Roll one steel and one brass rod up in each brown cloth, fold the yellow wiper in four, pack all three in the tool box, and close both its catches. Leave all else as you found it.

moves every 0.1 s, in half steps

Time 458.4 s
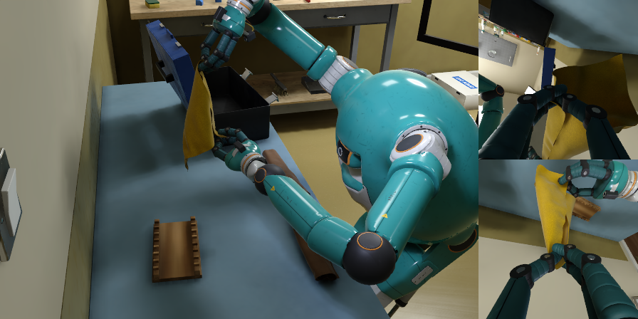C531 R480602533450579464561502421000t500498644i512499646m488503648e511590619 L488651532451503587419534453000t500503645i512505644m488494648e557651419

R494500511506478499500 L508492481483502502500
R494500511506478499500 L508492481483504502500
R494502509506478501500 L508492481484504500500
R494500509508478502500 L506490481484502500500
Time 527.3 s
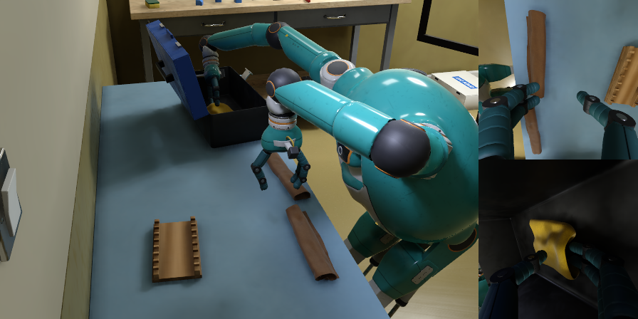C531 R478687666513574435485567573034t500474646i512525647m488525647e534625671 L522655487500600500402500479057t500538646i512463647m488464647e565599425

R501504488498500500500
R500502492
R501502494498500500500
hold
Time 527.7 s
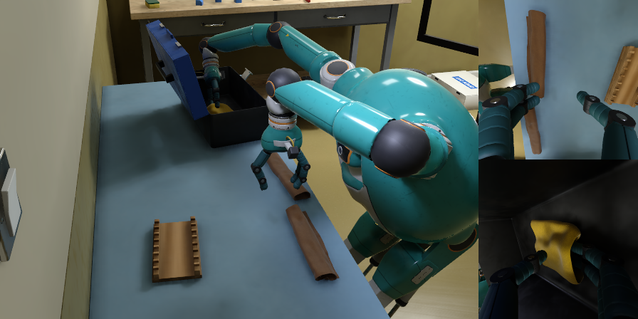C531 R478688664514573433485568572034t500474646i512525647m488525647e535625671 L522655487500600500402500479057t500538646i512463647m488464647e565599425

hold
hold
Rt500505500i500494500m500495500
R500502502
R499502504t500505500i500494500m500495500
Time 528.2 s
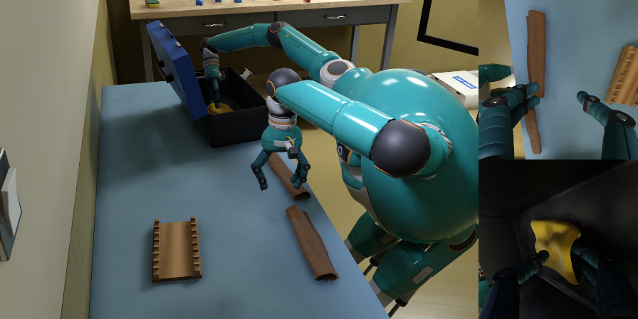C531 R478688664514573433485568572026t500478646i512521647m488521647e535625671 L522655487500600500402500479057t500538646i512463647m488464647e565599425

R499502504t500505500i500494500m500495500
R500502502t500505500i500494500m500495500
R500504502t500505500i500494500m500495500
R500504502t500505500i500494500m500495500
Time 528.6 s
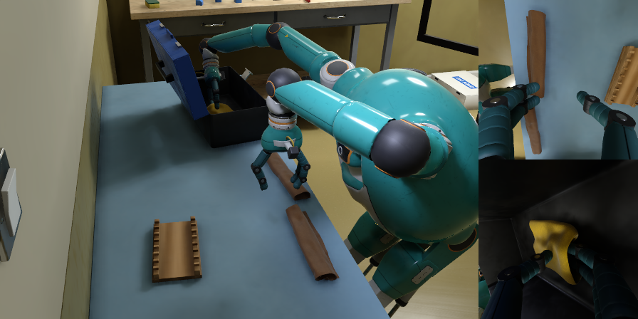C531 R478689665514573433485568572014t500484646i512514647m488516647e534625671 L522655487500600500402500479057t500538646i512463647m488464647e565599425

R500504502t500505500i500494500m500495500
R500502502t500505500i500494500m500495500
R500502502t500505500i500494499m500494500
Rt500505500i500493499m500494500
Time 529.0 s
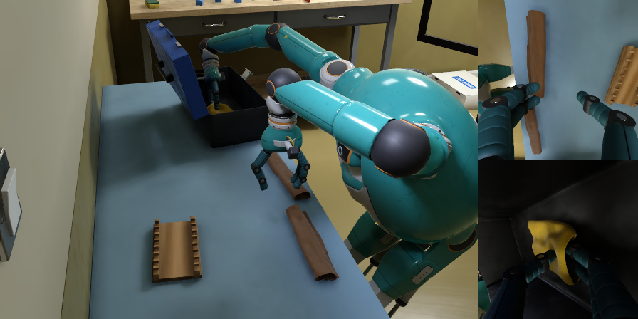C531 R478689665514573433485568572003t500489646i512508647m488510647e534626671 L522655487500600500402500479057t500538646i512463647m488464647e565599425

Rt500505500i500494500m500494500
Rt500506500i500494500m500494500
Rt500505499i500494499m500493499
Rt500502499m500492499
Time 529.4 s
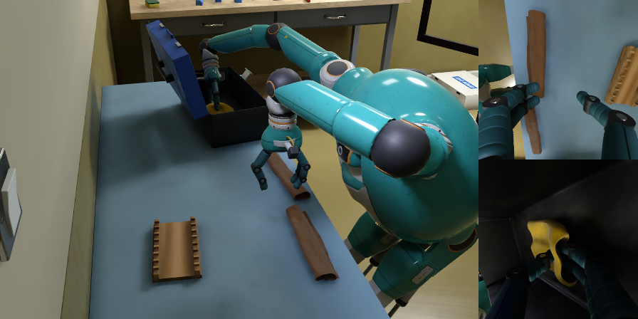C531 R478689665514573433485568572000t500489648i512506649m488507648e534626671 L522655487500600500402500479057t500538646i512463647m488464647e565599425

Rt500512495i500490496m500491496
Rt500521490i500484492m500486493
Rt500527485i500479489m500482489
Rm500482490
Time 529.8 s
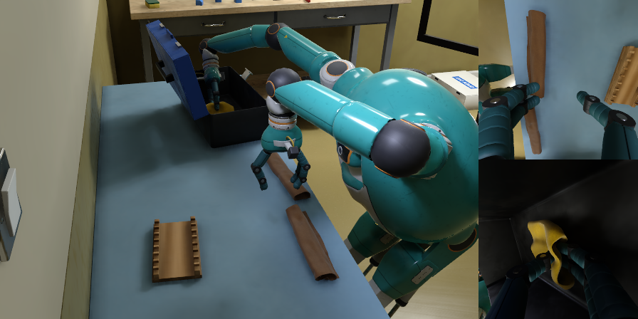C531 R478689665514573433485568572000t500491647i512505648m488505647e534626671 L522655487500600500402500479057t500538646i512463647m488464647e565599425

hold
Rt500525486
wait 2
R500498500
R500496498502500500500
R501492496504500501500
R503490495506500501500
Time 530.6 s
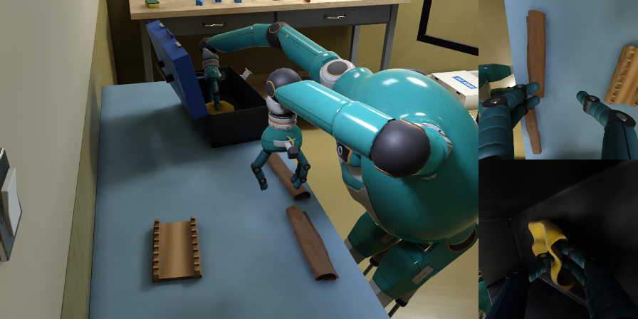C531 R478688665513574434485567573000t500491647i512505648m488505647e535625671 L522655487500600500402500479057t500538646i512463647m488464647e565599425

R504488493508500502500
R504484491510500502500
R505480487510500502500
R505478487512500503500
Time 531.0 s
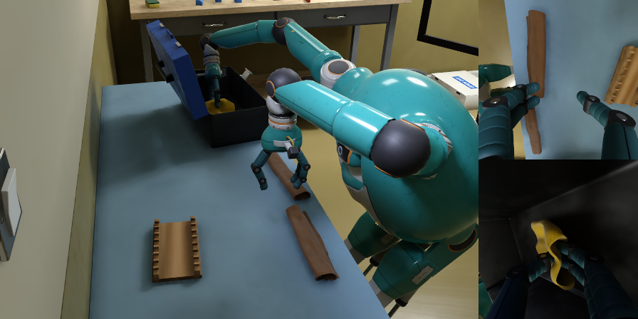C531 R479686663512578439484563576000t500491647i512505648m488505647e540622673 L522655487500600500402500479057t500538646i512463647m488464647e565599425

R507476485514500503500
R507476485514500503500
R508474483514500503500
R508472481514500503500
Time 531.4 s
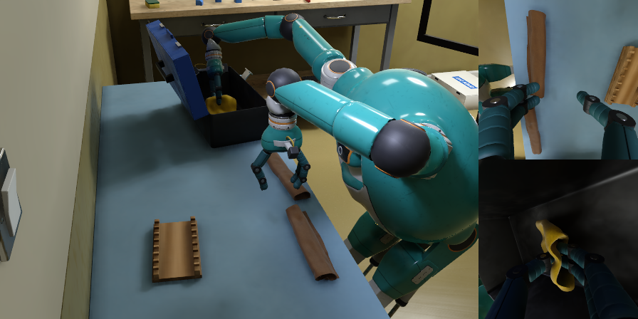C531 R481680660510585448483553583000t500491647i512505648m488505647e547619675 L522655487500600500402500479057t500538646i512463647m488464647e565599425

R509472479514500503500
R509472479514500501500e523502507
R509472479514500501500
R508474481514500503500
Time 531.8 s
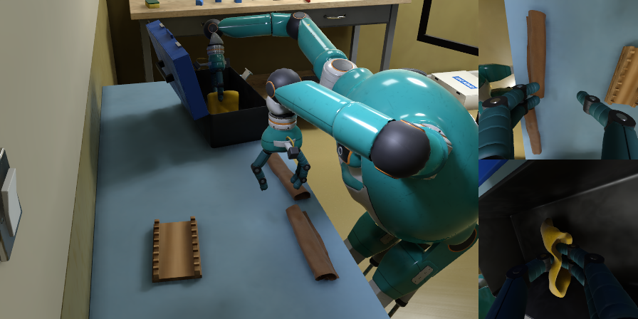C531 R483674655509590457482544588000t500491647i512504648m488505647e552618677 L522655487500600500402500479057t500538646i512463647m488464647e565599425

R508474481514500503500
R509472479514500503500
R511472480514500501500i500481490
R511474480514500501500
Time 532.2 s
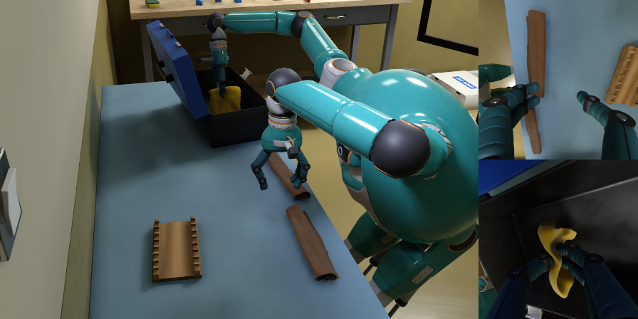C531 R485668651507594467481533592000t500491647i512504648m488505647e555618678 L522655487500600500402500479057t500538646i512463647m488464647e565599425

R509474477514500503500
R509474475514500503500
R509474475514500503500
R509474475512500503500
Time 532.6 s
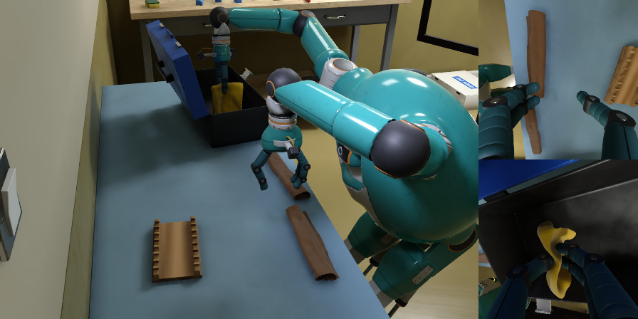C531 R487663647504597477480523595000t500491647i512504648m488505647e556617678 L522655487500600500402500479057t500538646i512463647m488464647e565599425

R510476473512500501500
R507478475512500501500
R507478477512498503500
R509480479510500502500
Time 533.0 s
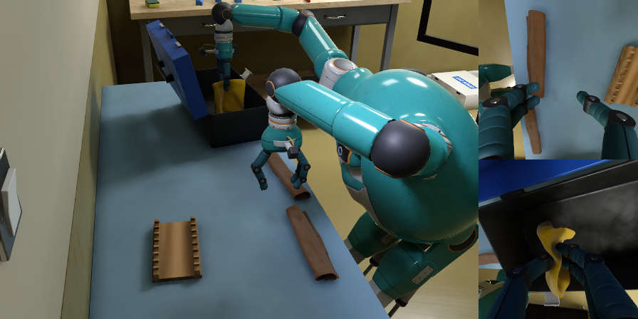C531 R488658642503599486480514597000t500491647i512504648m488505647e554617677 L522655487500600500402500479057t500538646i512463647m488464647e565599425

R508482481510500502500
R506484483508500502500
R505486485506500501500
R505488487506500501500
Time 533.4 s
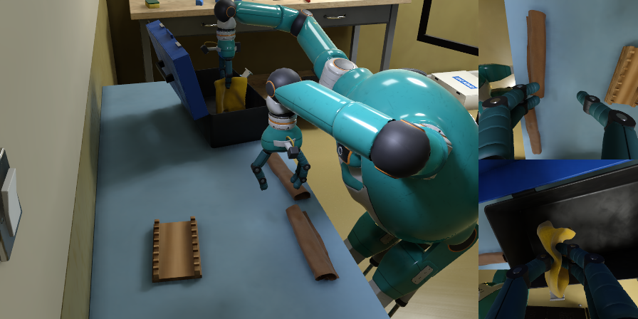C531 R490655638501600492480508598000t500491647i512504648m488505647e553616677 L522655487500600500402500479057t500538646i512463647m488464647e565599425

R505492489506500499500
R502494490
R501494494502500500500
R501496496
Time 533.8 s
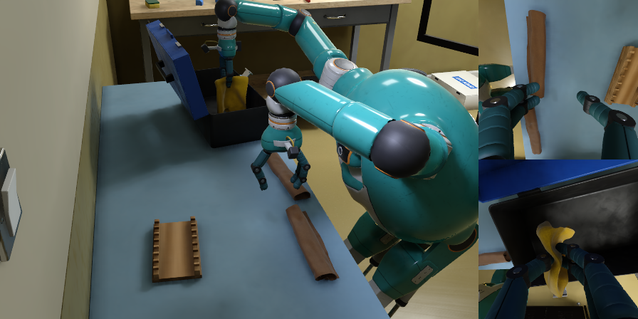C531 R491653636501600496480504598000t500491647i512504648m488505647e551616676 L522655487500600500402500479057t500538646i512463647m488464647e565599425

R500498498502500500500
hold
hold
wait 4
R498500508502498500500
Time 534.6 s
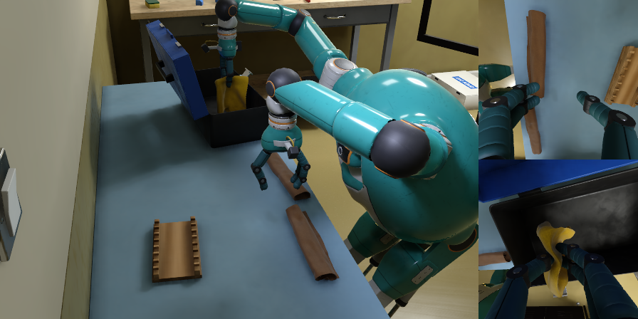C531 R491653636501600497480504598000t500491647i512504648m488505647e551616676 L522655487500600500402500479057t500538646i512463647m488464647e565599425

R497500516504498501500
R492500527508498502500
R488502536512496503500
R483502548516494503500
